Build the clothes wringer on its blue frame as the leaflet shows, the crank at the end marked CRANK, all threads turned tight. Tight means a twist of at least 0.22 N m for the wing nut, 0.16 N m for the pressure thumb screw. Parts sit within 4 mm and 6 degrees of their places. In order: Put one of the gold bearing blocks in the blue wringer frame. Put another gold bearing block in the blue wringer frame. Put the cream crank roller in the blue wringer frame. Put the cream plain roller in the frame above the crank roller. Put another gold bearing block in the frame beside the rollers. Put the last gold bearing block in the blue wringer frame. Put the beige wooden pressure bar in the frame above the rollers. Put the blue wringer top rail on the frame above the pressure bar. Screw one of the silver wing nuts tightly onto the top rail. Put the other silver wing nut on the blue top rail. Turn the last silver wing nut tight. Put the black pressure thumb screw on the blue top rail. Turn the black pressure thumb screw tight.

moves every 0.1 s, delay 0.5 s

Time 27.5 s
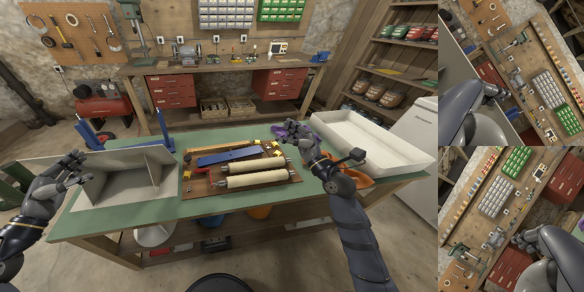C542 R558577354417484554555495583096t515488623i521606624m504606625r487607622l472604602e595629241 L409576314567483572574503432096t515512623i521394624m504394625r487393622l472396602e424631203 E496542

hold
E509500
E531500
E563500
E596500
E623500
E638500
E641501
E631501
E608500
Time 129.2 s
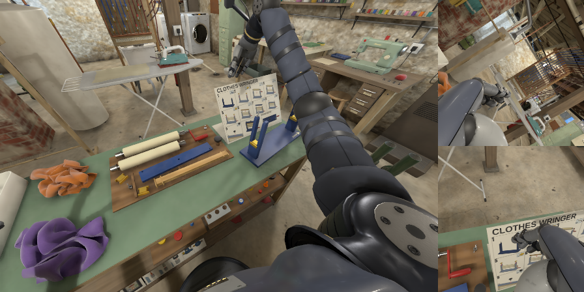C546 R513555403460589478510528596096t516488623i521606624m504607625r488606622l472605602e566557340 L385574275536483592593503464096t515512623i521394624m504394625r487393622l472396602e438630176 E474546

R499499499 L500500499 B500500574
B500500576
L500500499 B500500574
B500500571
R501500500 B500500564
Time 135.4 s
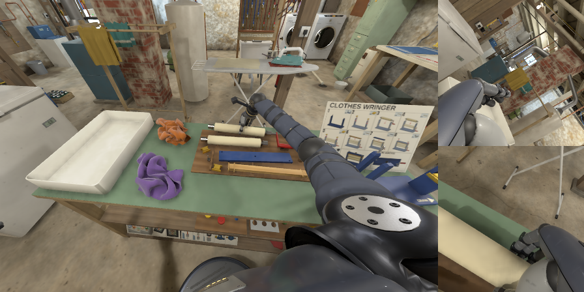C546 R531631411477594475509528596041t517519624i519576625m503575625r487574622l472574609e578588328 L385575275536483592593503464096t515512623i521394624m504394625r487393622l472396602e439630176 E474546

R513444495507497502500e516482498
R513444496506497502500e512483498
R513444496506497502500t501545481i499472492r501493498l500497500e508483500
R513444496506498502500e507482500
R513444496505498501500e504481501
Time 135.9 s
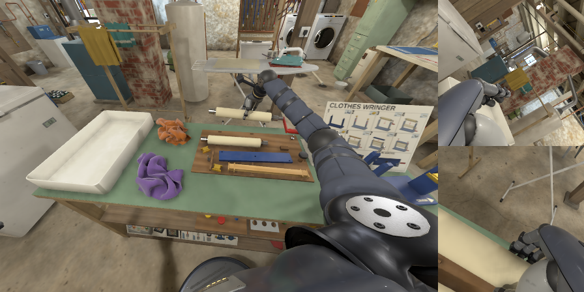C546 R535604411475595482505519598041t517519624i521576626m504575625r487574622l473574609e585579329 L385575275536483592593503464096t515512623i521394624m504394625r487393622l472396602e439630176 E474546

R513445496505498501500e502479503
R513445496504498501500
R513445495503499501500
R513445495503499501500
R512452495503499500500
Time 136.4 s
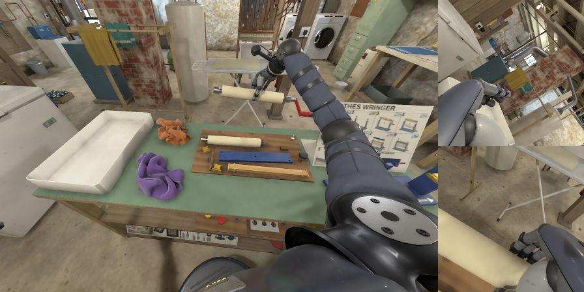C546 R542576410472596492500508600041t516519624i520575626m503574625r487574622l472574609e590570329 L385575275536483592593503464096t515512623i521394624m504394625r487393622l472396602e439630176 E474546

R510461496t500545481
R506474497501500500500
R502486498
hold
hold
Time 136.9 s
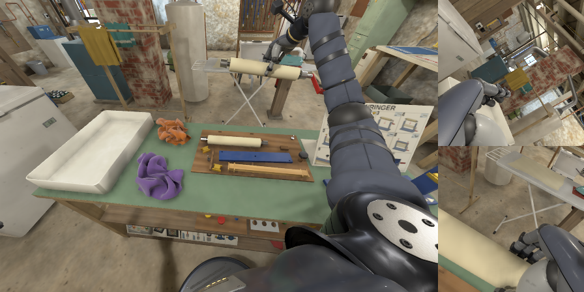C546 R549549408470595498498502600041t516519624i520575626m503574625r487574622l472574609e588558331 L385574275536483592593503464096t515512623i521394624m504394625r487393622l472396602e439630176 E474546

Rt501545482i501474492r501494499
hold
hold
R499495496t502544483i500475493m501488497l500497500
R499494496
hold
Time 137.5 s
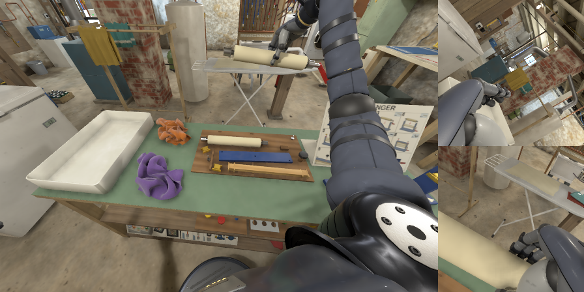C546 R551544408470595499498501600041t514518624i520575626m503574625r487574622l472575609e587554332 L385574275536483592593503464096t515512623i521394624m504394625r487393622l472396602e439630176 E474546

hold
Rt502543484i499477494l499497500
hold
Rt503542485 B500500497
B500500488
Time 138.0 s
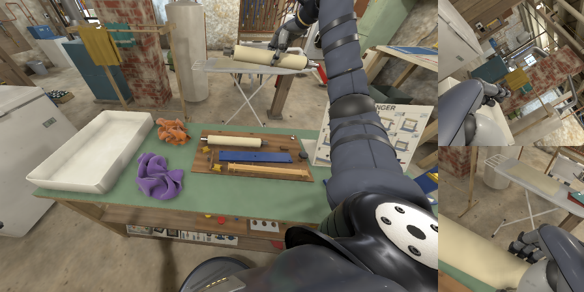C546 R551543408470595499498501600041t514518624i522574625m504574625r488575622l472576609e587554332 L385574275536483592593503464096t515512623i521394624m504394625r487393622l472396602e439630176 E474546

B500500475
R503495497 L501499499 B500500461
B500500450
R503496497 L501499499 B500500440
B500500433
R501495497 L500500499 B500500427
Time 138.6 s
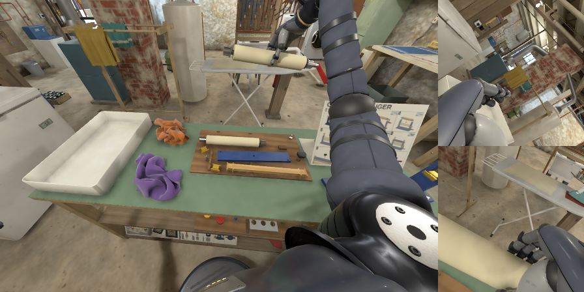C546 R551543408470595499498501600041t514518624i522574626m504574625r488575622l472576609e587554332 L385575275536483592593503464096t515512623i521394624m504394625r487393622l472396602e439630176 E474546

B500500425
B500500424
B500500427
R500495498 B500500431
Rt504541485m500489497l500497500 B500500438
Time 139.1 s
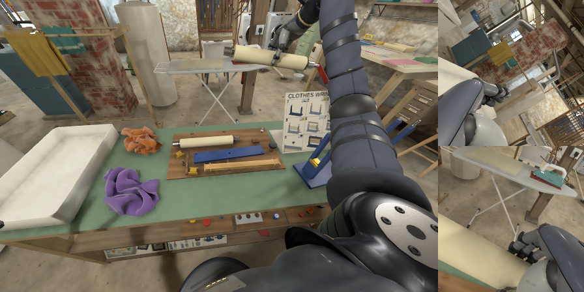C546 R551544407470595499498501600041t514518624i522574625m504574625r488575622l472576609e587555332 L385574275536483592593503464096t515512623i521394624m504394625r487393622l472396602e439630176 E474546

B500500447
R498495497 B500500458
R497495498 L498500497 B500500470
R497495498t504543485 B500500484
R496495498 L498501497
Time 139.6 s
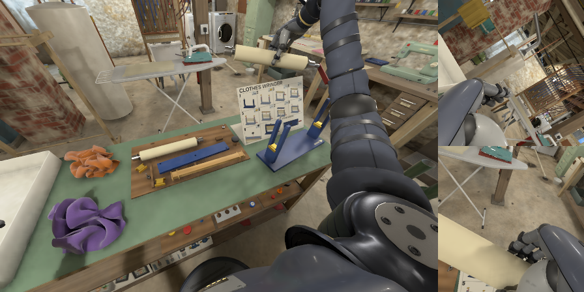C546 R551544408470595499498501600041t514518624i522574625m504574625r488575622l472576609e587555332 L385574275536483592593503464096t515512623i521394624m504394625r487393622l472396602e438630176 E474546

R497495498
hold
R501495498500500499500
L500499498
hold
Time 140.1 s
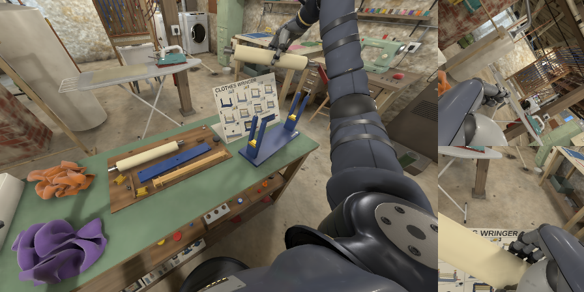C546 R551543408470595499498501600041t515518624i522574626m504574625r488575622l472576609e587555332 L385574275536483592593503464096t515512623i521394624m504394625r487393622l472396602e438630176 E474546

Rt504542485i498477494
hold
hold
hold
R505496501506498501500t503543484i500476494m501488497r500493498l501497500
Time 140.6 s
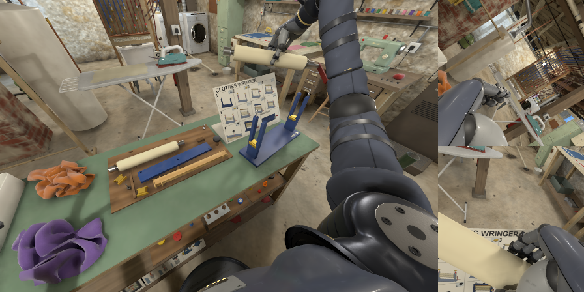C546 R551544408470596498498501600041t515518625i522574626m504574625r488575622l472576609e587554332 L385574275536483592593503464096t515512623i521394624m504394625r487393622l472396602e439630176 E474546

R510497505512496502500
R514498506515494502500
R515499506517493503500
R515500506518493504500
R514500505517493504500t502542485m501489497l500498500
